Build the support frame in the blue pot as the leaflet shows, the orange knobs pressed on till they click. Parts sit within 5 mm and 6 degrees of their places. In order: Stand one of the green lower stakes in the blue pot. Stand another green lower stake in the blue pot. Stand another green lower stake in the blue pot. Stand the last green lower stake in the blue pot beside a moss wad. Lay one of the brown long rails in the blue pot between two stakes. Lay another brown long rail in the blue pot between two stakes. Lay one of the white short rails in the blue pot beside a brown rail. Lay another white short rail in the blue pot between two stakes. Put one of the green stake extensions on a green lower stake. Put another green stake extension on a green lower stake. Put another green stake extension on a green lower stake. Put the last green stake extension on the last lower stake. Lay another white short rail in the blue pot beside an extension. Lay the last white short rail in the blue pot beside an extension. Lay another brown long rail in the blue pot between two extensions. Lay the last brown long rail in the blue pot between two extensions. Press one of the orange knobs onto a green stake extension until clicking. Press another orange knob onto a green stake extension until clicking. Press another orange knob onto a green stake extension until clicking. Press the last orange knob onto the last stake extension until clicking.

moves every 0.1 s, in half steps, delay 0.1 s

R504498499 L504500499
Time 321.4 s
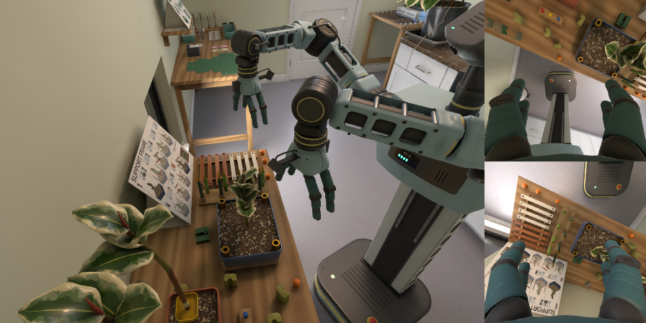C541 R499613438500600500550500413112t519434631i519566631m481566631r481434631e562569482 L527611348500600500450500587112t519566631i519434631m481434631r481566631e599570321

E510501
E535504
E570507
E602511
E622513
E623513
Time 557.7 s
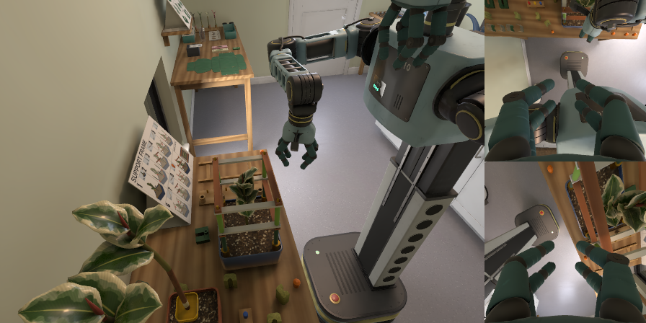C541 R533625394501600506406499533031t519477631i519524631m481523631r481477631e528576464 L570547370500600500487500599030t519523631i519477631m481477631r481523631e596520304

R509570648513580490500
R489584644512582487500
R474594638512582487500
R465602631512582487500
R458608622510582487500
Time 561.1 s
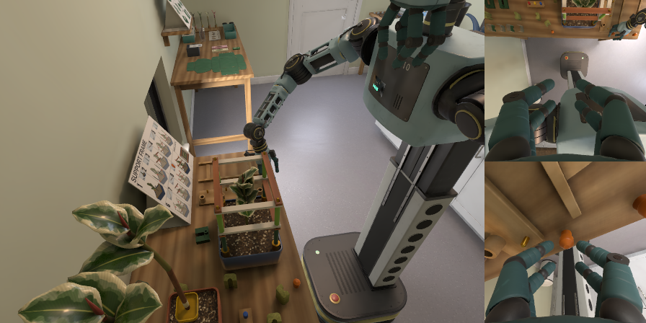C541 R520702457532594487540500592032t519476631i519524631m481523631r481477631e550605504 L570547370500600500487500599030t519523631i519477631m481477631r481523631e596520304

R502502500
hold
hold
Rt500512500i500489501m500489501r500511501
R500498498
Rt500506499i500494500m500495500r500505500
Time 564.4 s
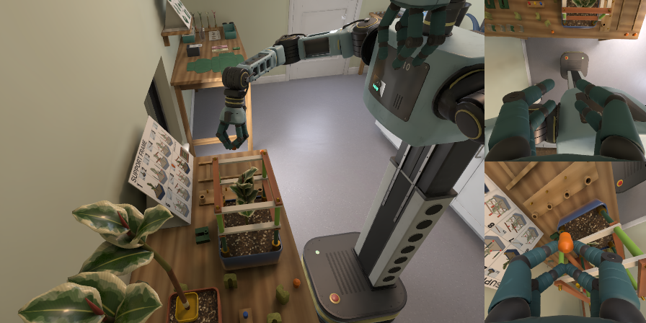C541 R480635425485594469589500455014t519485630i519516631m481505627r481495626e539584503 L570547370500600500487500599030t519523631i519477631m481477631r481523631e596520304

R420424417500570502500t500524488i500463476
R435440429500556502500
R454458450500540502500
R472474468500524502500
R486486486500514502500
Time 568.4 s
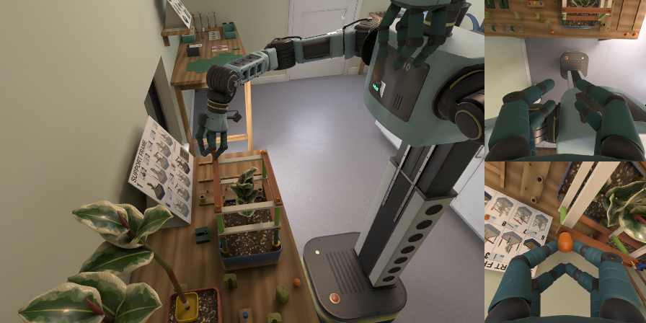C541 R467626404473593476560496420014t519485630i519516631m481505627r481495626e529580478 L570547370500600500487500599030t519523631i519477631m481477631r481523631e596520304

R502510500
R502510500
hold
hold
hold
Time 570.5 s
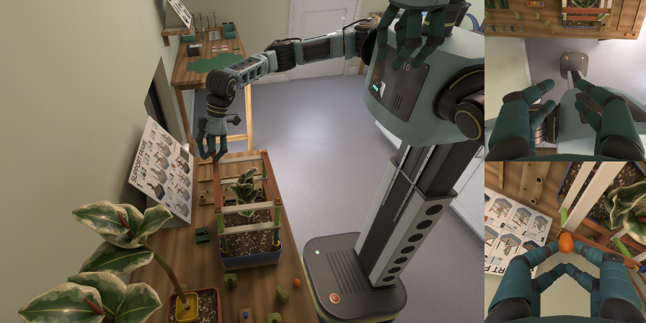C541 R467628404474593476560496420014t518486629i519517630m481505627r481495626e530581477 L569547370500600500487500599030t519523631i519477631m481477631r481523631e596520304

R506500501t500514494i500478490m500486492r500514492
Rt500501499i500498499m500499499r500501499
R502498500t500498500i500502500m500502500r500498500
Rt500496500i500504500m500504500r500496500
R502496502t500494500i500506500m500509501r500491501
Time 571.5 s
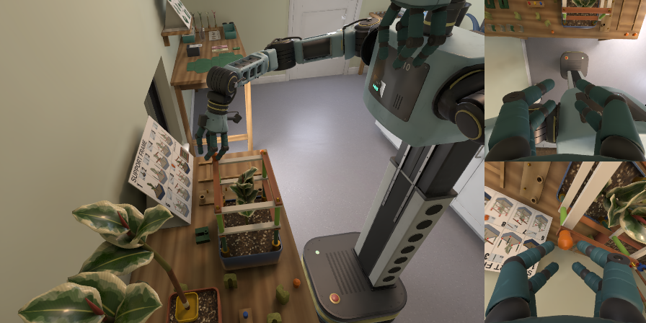C541 R467625404473593476560496420031t518477630i519524631m481519630r481481630e529580478 L570547370500600500487500599030t519523631i519477631m481477631r481523631e596520304

R556486552500468500500t500499501
R580508579502454500500
R598530601502440500500m500501500
R604548612502432500500
R600566616502426500500
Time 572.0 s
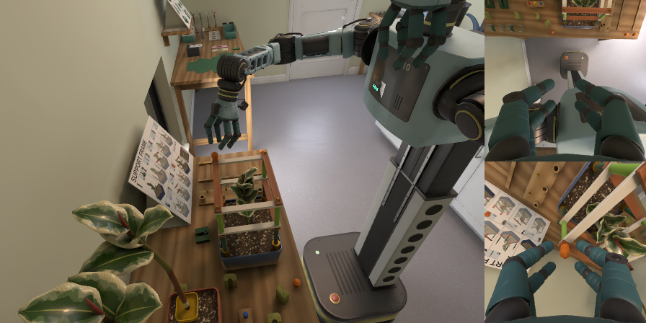C541 R478623414478593471575497434031t518476631i519523631m481523631r481477631e534581493 L570547370500600500487500599030t519523631i519477631m481477631r481523631e596520304

R592580615502424500500
R580594613502422498500
R568604612502422498500
R558614610502422500500
R551618607502422500500
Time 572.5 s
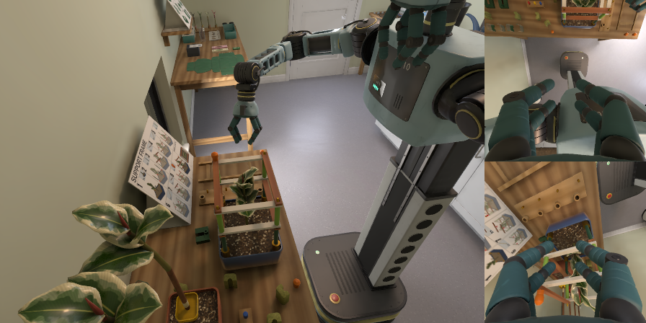C541 R496639437494593465598499480031t518476631i519523631m481523631r481477631e548585515 L570547370500600500487500599030t519523631i519477631m481477631r481523631e596520304

R547622605502422502500
R545624605502420502500
R545622605502420502500
R547620605502418502500
R551616605502420502500
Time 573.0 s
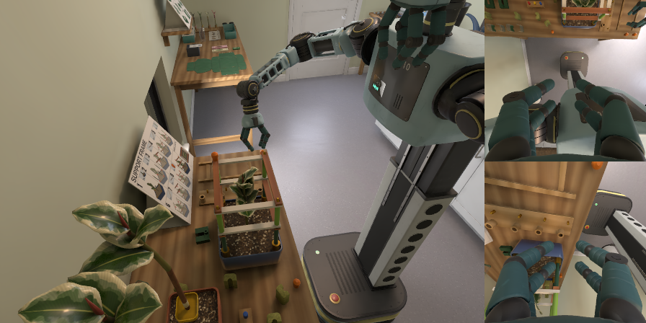C541 R505663458512593467594500534031t518476631i519523631m481523631r481477631e557589521 L570547371500600500487500599030t519523631i519477631m481477631r481523631e596520304

R553610604501420504500
R552596596502430502500
R546578579502440502500
R535554557502456502500
R524532535502472502500
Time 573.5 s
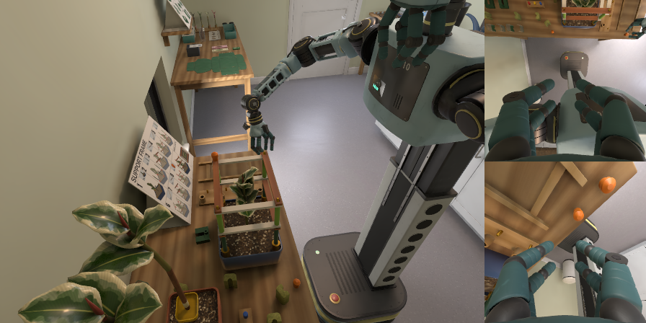C541 R515684478526594477565501576031t518476631i519523631m481523631r481477631e560594521 L570547371500600500487500599030t519523631i519477631m481477631r481523631e596520304

R514516518
R507506509500494500500
hold
R502500500500498500500
hold
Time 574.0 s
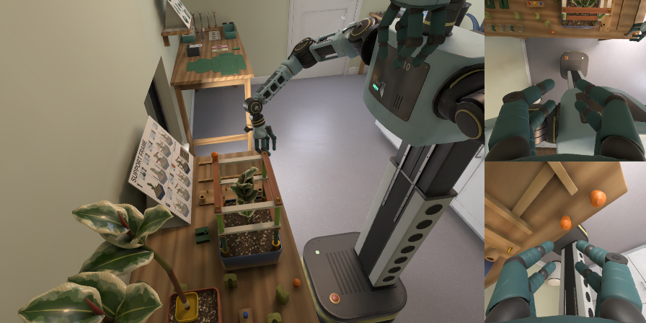C541 R518689483528594480555501583031t518476631i519523631m481523631r481477631e561595521 L570547371500600500487500599030t519523631i519477631m481477631r481523631e596520304

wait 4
R500498498
R501498496
hold
hold
hold
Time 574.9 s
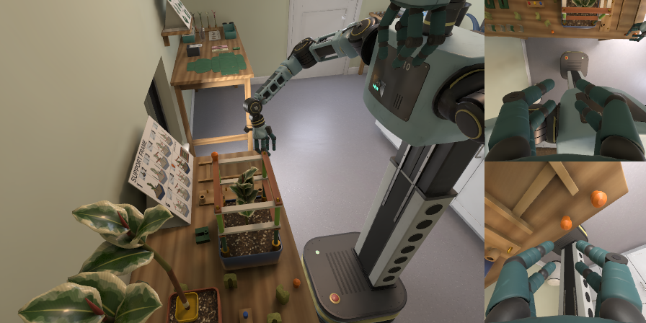C541 R518689483528594481555501584031t518476631i519523631m481523631r481477631e561595521 L570547371500600500487500599030t519523631i519477631m481477631r481523631e596520304

hold
R502524502
R502550502502500500500
R502568502
R502570500
R502556500
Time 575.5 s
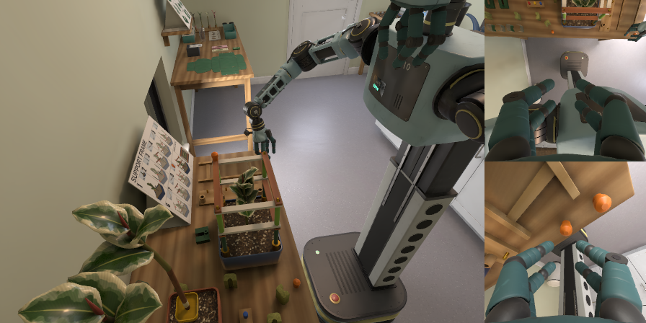C541 R518695483529594481555500584031t518476631i519523631m481523631r481477631e559598518 L570547371500600500487500599030t519523631i519477631m481477631r481523631e596520304

R502540500
R502522500
hold
hold
hold
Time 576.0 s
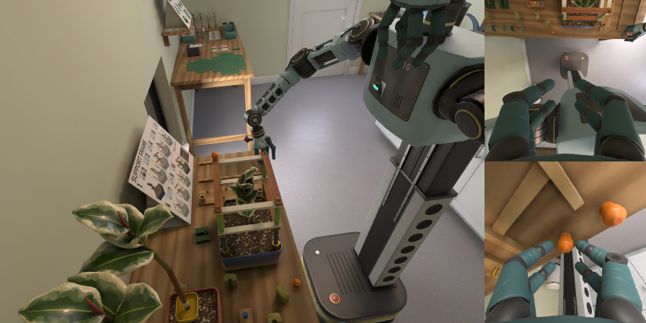C541 R518703483529594481555500584031t518476631i519523631m481523631r481477631e558602514 L570547371500600500487500599030t519523631i519477631m481477631r481523631e596520304

hold
R500498498t500512500i500489500m500489500r500511500
Rt500507498i500490497m500490497r500509498
Rt500504500i500495500m500496500r500503500
Rt500501500m500496501r500504501
Rt500499500m500498501r500502501
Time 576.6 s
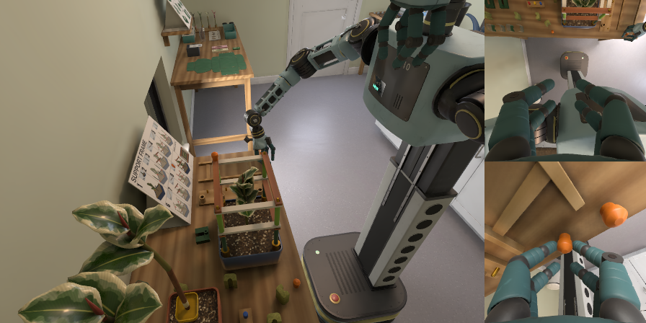C541 R518703483528594482555500584020t518482631i519517631m481516630r481484630e558602514 L570547371500600500487500599030t519523631i519477631m481477631r481523631e596520304

Rm500496501r500504501
Rt500507498i500489496m500492497r500508497
Rt500517493i500475488m500479489r500521489
Rt500526488i500464479m500468479r500532480
Rt500526487i500463477m500472480r500528481
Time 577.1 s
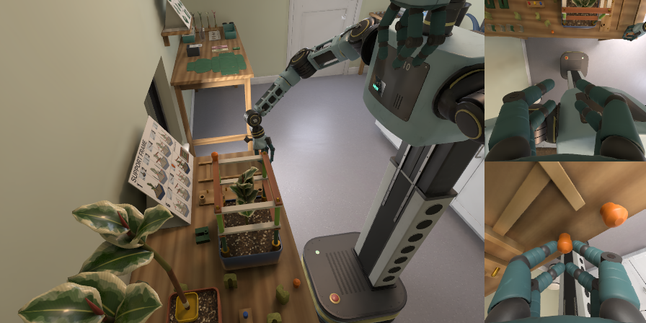C541 R518703483528594482555500584016t518484630i519516631m481505628r481494628e558602514 L570547371500600500487500599030t519523631i519477631m481477631r481523631e596520304

Rm500474482
R502496498i500463476
R502478498e497484510
R504458497
R512438481
R525428461
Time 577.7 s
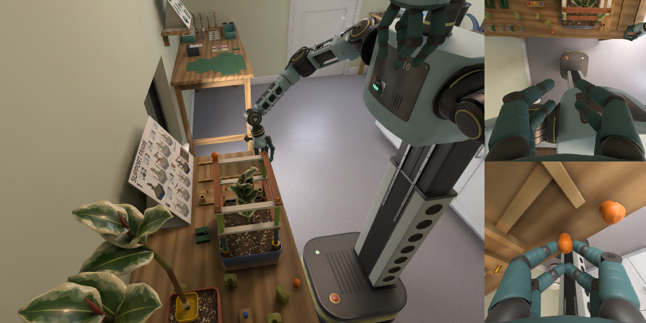C541 R518701483528594482555500584015t518485630i519515631m481505627r481495627e558600515 L570547371500600500487500599030t519523631i519477631m481477631r481523631e596520304

R537414432
R546402411500502500500
R550396394498504498500
R551394386498504498500
R548394381498506498500
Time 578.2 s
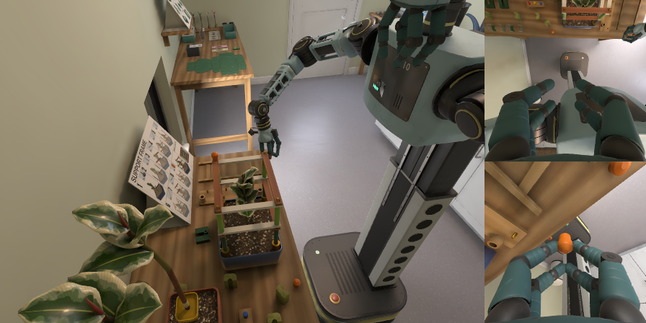C541 R524684470527594482555500583015t518485630i519515631m481505627r481495627e561593522 L570547371500600500487500599030t519523631i519477631m481477631r481523631e596520304

R546396377500506498500
R543398374500508498500
R539402370498508498500
R533404367498508500500
R528408364498510500500e436506435
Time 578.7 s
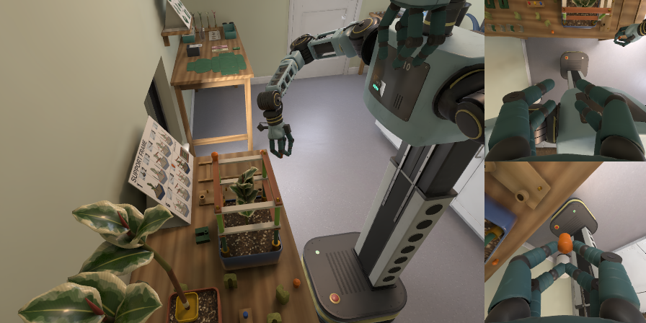C541 R533663446527594481559500581015t518485630i519515631m481505627r481495627e557591519 L570547371500600500487500599030t519523631i519477631m481477631r481523631e596520304

R520410363498510500500
R512414360498512498500
R504418359498512498500
R496422356498514500500
R489426355500514500500
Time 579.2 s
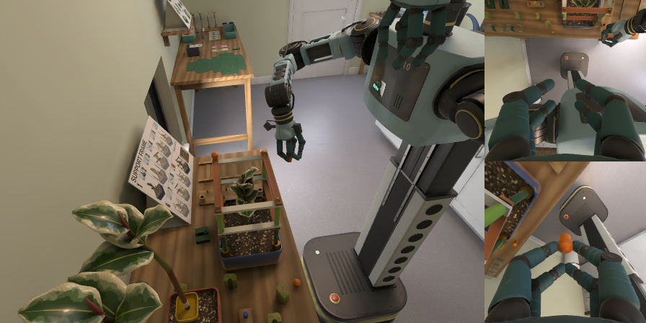C541 R536646418526594478565500576015t518485630i519515631m481505627r481495627e543592504 L570547370500600500487500599030t519523631i519477631m481477631r481523631e596520304

R483428353500514500500
R477432352498516500500
R471436353498516502500
R464438354498518502500
R460442360498518502500
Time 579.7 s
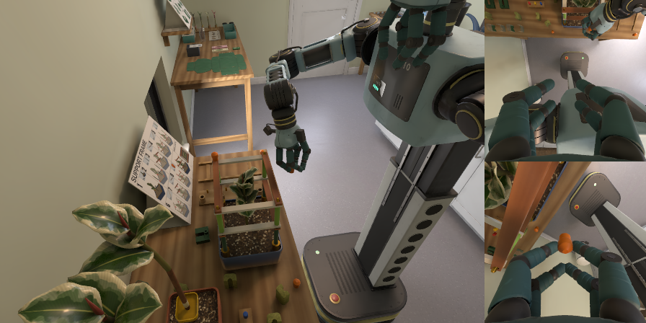C541 R532632389524594476572499569015t518485630i519515631m481505627r481495627e532590477 L570547370500600500487500599030t519523631i519477631m481477631r481523631e596520305

R462450376498518502500
R467460397498514502500
R475474428498510502500
R484482456498508502500
R490490481
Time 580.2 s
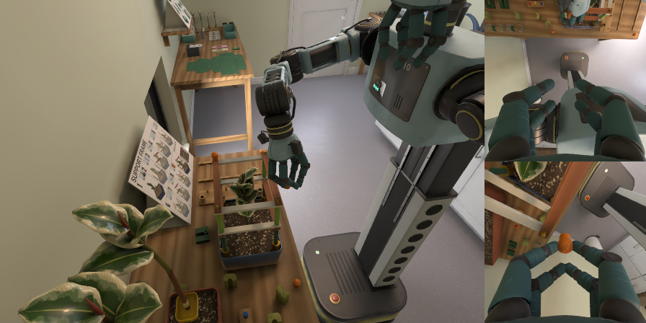C541 R524622364522594474579499562015t518485630i519515631m481505627r481495627e531582452 L570547370500600500487500599030t519523631i519477631m481477631r481523631e596520304

R495496493
hold
hold
hold
hold
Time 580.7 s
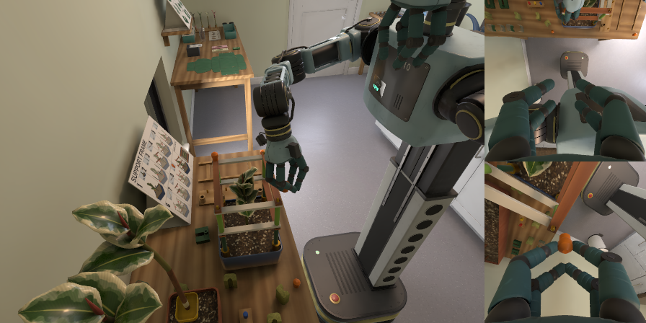C541 R523621361521594473580500560015t518485630i519515631m481505627r481495627e532581449 L570547370500600500487500599030t519523631i519477631m481477631r481523631e596520304

R502498502
R500500502
R487504494502500500500
R474512484504500499500
R472516482
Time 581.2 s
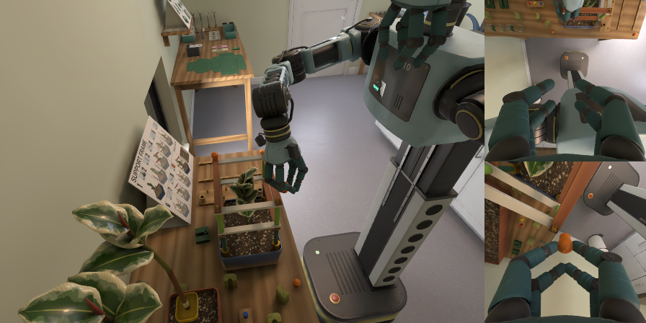C541 R522622361521594473580499560015t518485630i519515631m481505627r481495627e532581449 L570547370500600500487500599030t519523631i519477631m481477631r481523631e596520304

R479518487
R491512495
hold
R499502504
hold
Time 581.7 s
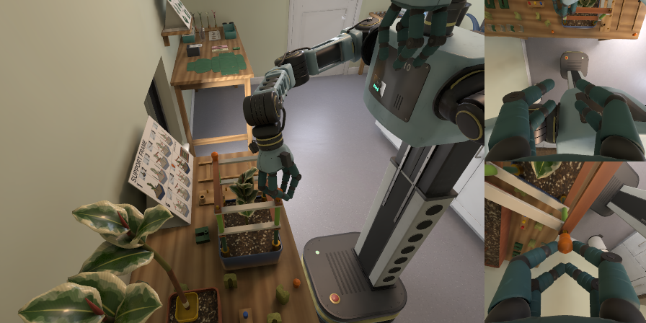C541 R518624358521594475580498560015t518485630i519515631m481505627r481495627e534580444 L570547370500600500487500599030t519523631i519477631m481477631r481523631e596520305

hold
hold
hold
hold
hold
hold
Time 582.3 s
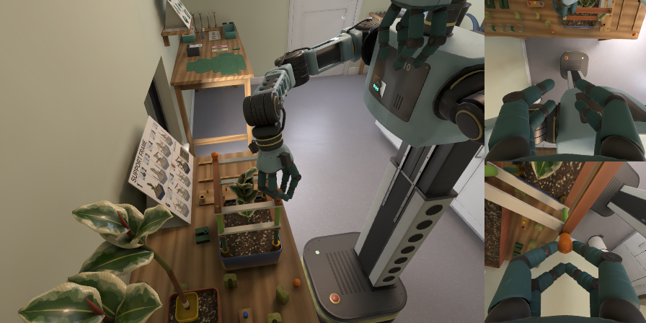C541 R518625358521594475580498560015t518485630i519515631m481505627r481495627e534580444 L570547370500600500487500599030t519523631i519477631m481477631r481523631e596520304

hold
R503498504
R503498506
hold
hold
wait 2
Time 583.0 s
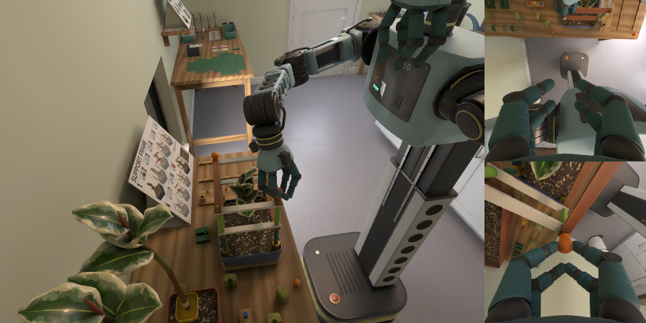C541 R518624359521594475580498560015t518485630i519515631m481505627r481495627e533580444 L570547370500600500487500599030t519523631i519477631m481477631r481523631e596520304

hold
R502502502
R502504500
R502508500
R504510501
R504510502
R504510502
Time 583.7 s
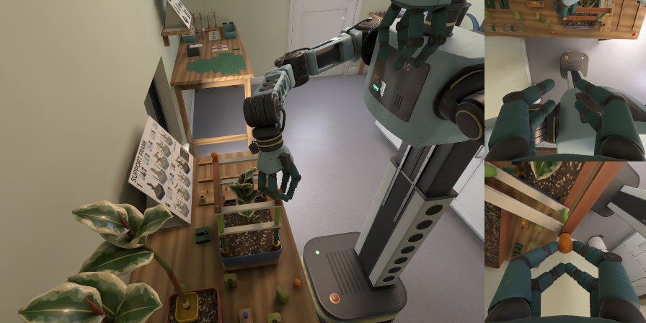C541 R518626358521594475580498560015t518485630i519515631m481505627r481495627e534581444 L570547370500600500487500599030t519523631i519477631m481477631r481523631e596520304

R501510504
R501510504
hold
R502504502
hold
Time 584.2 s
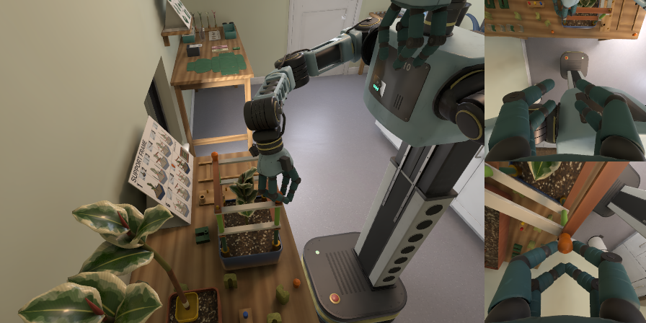C541 R518628359521594475580498560015t518485630i519515631m481505627r481495627e534582444 L570547370500600500487500599030t519523631i519477631m481477631r481523631e596520304

hold
R502498502
hold
hold
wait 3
R502502502
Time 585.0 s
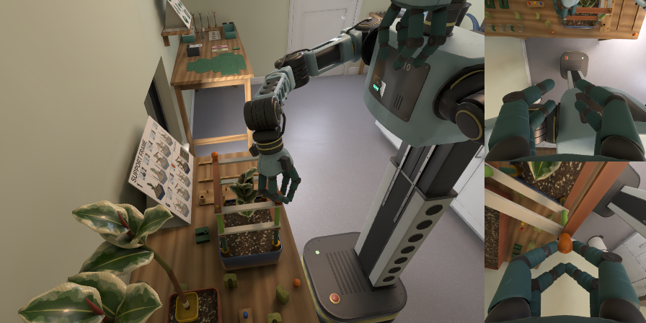C541 R518628359521594475580498560015t518485630i519515631m481505627r481495627e534582444 L570547370500600500487500599030t519523631i519477631m481477631r481523631e596520304

R502506502
R502512502
R502516502
R502520502
R500524502
R500528502
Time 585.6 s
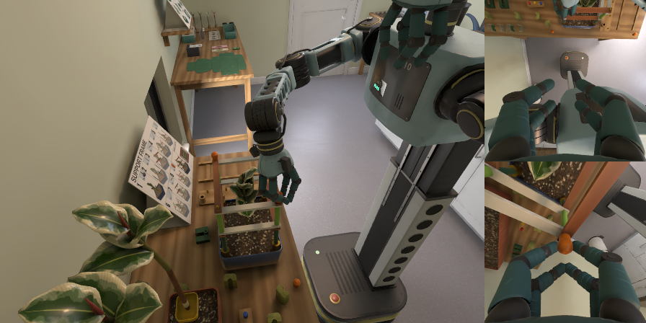C541 R518628359521595475580498560014t518485630i519515631m481505627r481495627e534582444 L571547370500600500487500599030t519523631i519477631m481477631r481523631e596520304

R500530502
R498500500500500500500
R500500502
hold
hold
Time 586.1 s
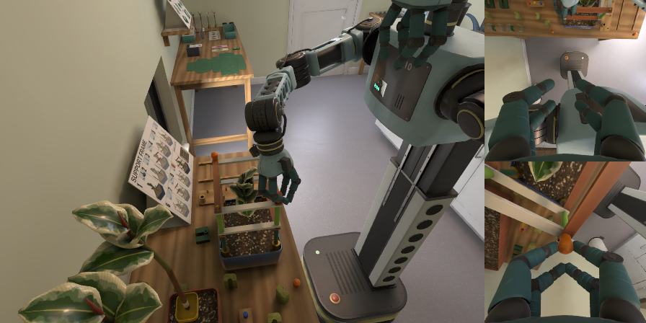C541 R518628359520595475580498560014t518485630i519516630m481505627r481495627e534582443 L570547370500600500487500599030t519523631i519477631m481477631r481523631e596520304

R504502502
hold
hold
hold
Rt501523489i500464479m500476483r500524484
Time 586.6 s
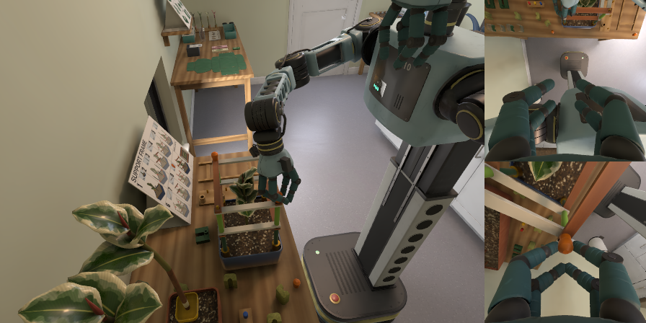C541 R518628359520595475580498560014t518485630i519516630m481505627r481495627e534582444 L570547370500600500487500599030t519523631i519477631m481477631r481523631e596520304

R502502502500500498500t500511495i500481492m500487493r500512493
R502500502t500499500i500501500m500501500r500499500
Rt500498500i500502500m500502500r500498500
Rt500496500i500504500m500504500r500496500
R504498502t500493500i500506500m500511501r500489501
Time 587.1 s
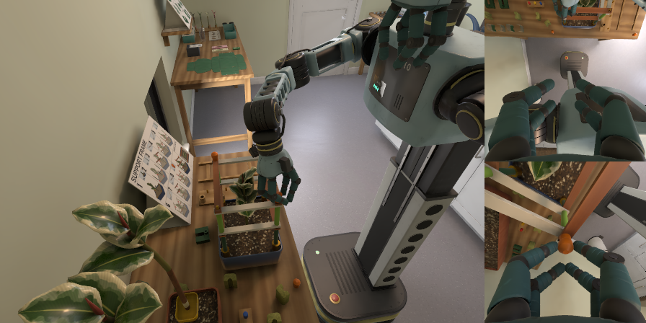C541 R518628359521595475580498560019t518483630i519518631m481507628r481492628e534582444 L570547370500600500487500599030t519523631i519477631m481477631r481523631e596520304

R504492502t500491501i500507500m500513502r500487502
R503474504t500496501i500503500m500513503r500488503
R503456506r500492502
R502448514m500505502
R504450531m500503501r500497501
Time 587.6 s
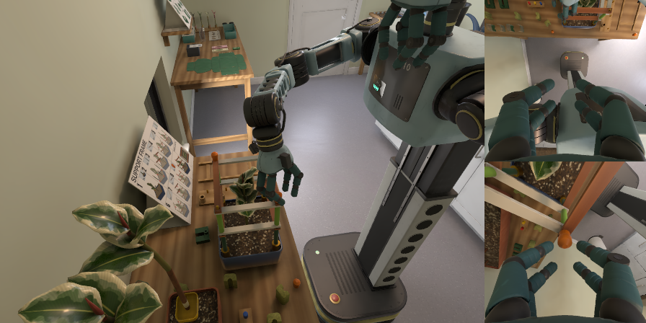C541 R518624359521595475580498560031t518476631i519524631m481521630r481479630e534580444 L570547370500600500487500599030t519523631i519477631m481477631r481523631e596520304

R506462563
R511474600
R515490631498500500500
R521504650
R526520657
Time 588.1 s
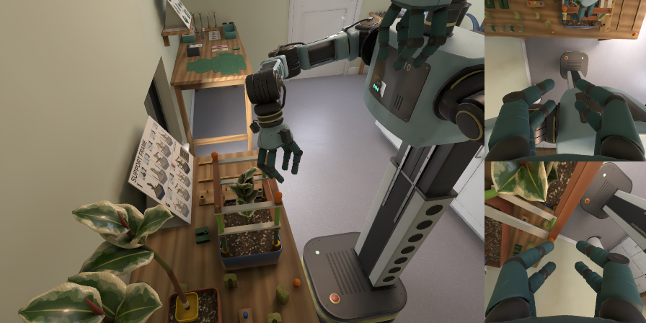C541 R519618374520594474580499560031t518476631i519523631m481523631r481477631e530580458 L570547370500600500487500599030t519523631i519477631m481477631r481523631e596520304

R528534655500498498500
R529544653
R529552649
R525560648
R523568646
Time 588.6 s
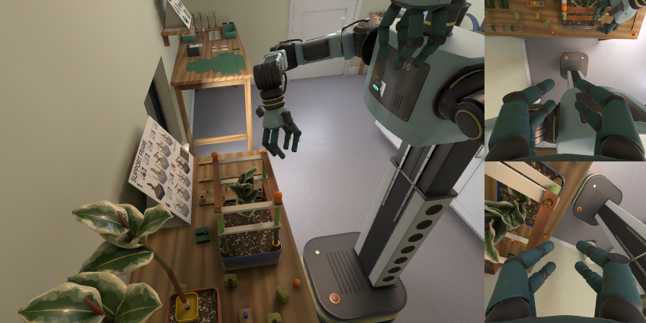C541 R525625404520594473580500560031t518476631i519523631m481523631r481477631e533586489 L570547370500600500487500599030t519523631i519477631m481477631r481523631e596520304

R518574643
R514578641
R508582638500500498500
R502584637
R497586635
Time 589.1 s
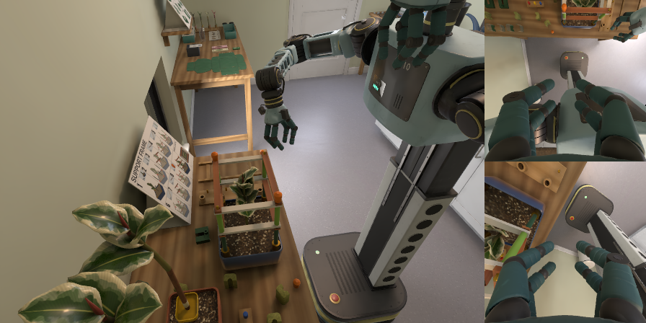C541 R527640433521594473580499560031t518476631i519523631m481523631r481477631e549588514 L570547370500600500487500599030t519523631i519477631m481477631r481523631e596520304

R493588632
R489588632
R485590629
R483590629
R482592627500498502500
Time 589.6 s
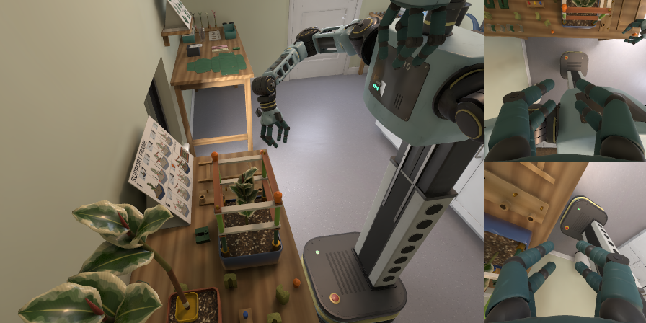C541 R525658459522594473580499560031t518476631i519523631m481523631r481477631e563586526 L570547371500600500487500599030t519523631i519477631m481477631r481523631e596520304

R478592626
R474592626
R472592621
R471590617
R475580602
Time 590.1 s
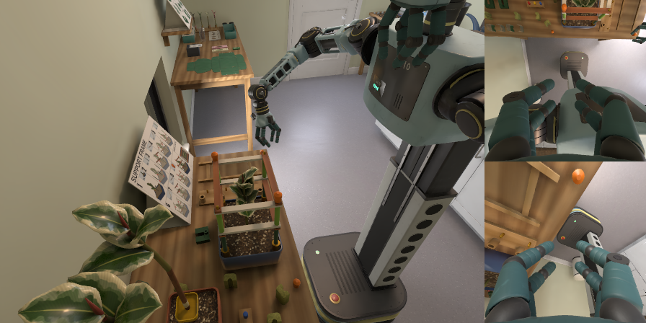C541 R520677484522593472580500560031t518476631i519523631m481523631r481477631e568587528 L570547371500600500487500599030t519523631i519477631m481477631r481523631e596520304

R477564582
R485544555
R492528533
R496514518
hold
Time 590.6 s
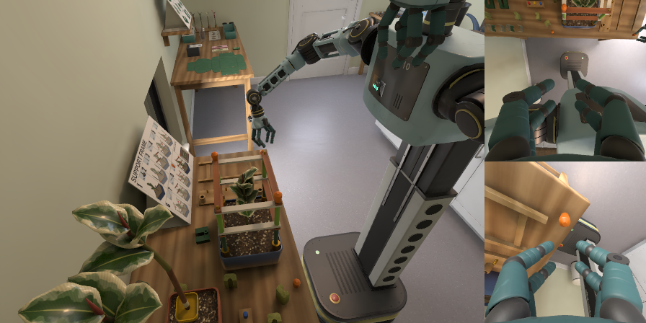C541 R516688499521594472580500560031t518476631i519523631m481523631r481477631e566592525 L570547371500600500487500599030t519523631i519477631m481477631r481523631e596520304

hold
R500498498500500500500
hold
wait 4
R502498496
hold
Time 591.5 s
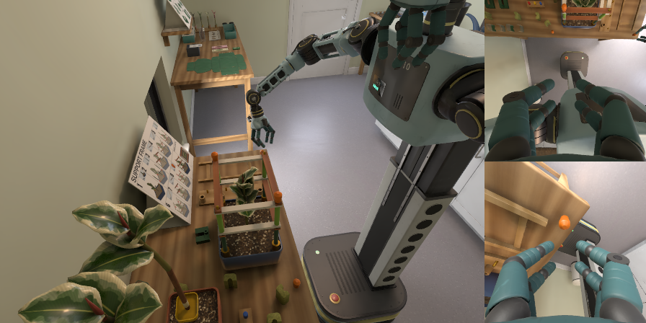C541 R516689499521594472580500560031t518476631i519523631m481523631r481477631e566593525 L570547371500600500487500599030t519523631i519477631m481477631r481523631e596520304

hold
hold
R500524498
R498550500502502502500
R498570498
R498572498
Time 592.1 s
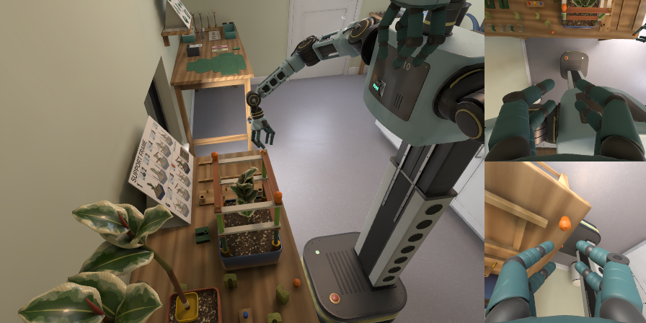C541 R515692499521594472580500560031t518476631i519523631m481523631r481477631e565595523 L570547371500600500487500599030t519523631i519477631m481477631r481523631e596520304

R500558498
R502540500
R502520500
hold
hold
